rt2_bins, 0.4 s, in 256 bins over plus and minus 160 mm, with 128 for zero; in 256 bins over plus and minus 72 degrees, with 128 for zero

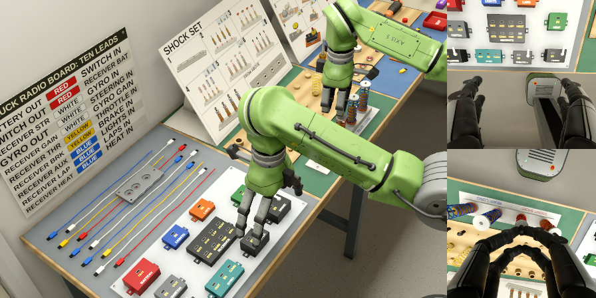R 538 -76 112, 1 0 -100, -25 97 0, 1, tips 18 -8 146, 18 9 146, -18 6 145, -18 -4 146. L 472 311 151, 0 0 -100, 0 -100 0, 126, tips 18 74 147, 18 -74 147, -18 -74 147, -18 74 147. Base. Camera 117 815 910, 49 -54 -69, -79 -61 -8

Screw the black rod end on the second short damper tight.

0 124 117 128 128 128 39 255 128 128 128 128 128 128 128 128 128 128 128 128 128 128 128 128 128 128 0 128 128 128 128 128 128 128 128 128 128 128 128 128 128 128
